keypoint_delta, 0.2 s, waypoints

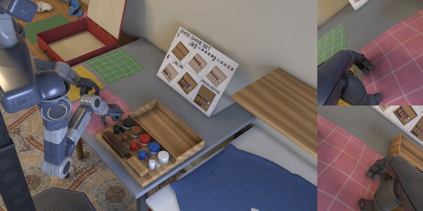R -181 1275 1281, -6 99 9, 79 -1 62, 49, tips 15 15 125, 23 79 126, 6 79 125, -10 41 66, -21 39 59. L -302 1275 1437, 7 99 -9, -78 0 -63, 49, tips 15 -15 125, 24 -79 126, 6 -79 125, -10 -40 66, -22 -39 60. Base. Camera 1290, 3 67 74, 100 -4 0

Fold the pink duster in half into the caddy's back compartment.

R500503501495500495502501501t499500500i500501500m500501502r500500500l499500500 L501504500494498497502500502t500500500i500500500m500500501r500500500l500500500 B500500500
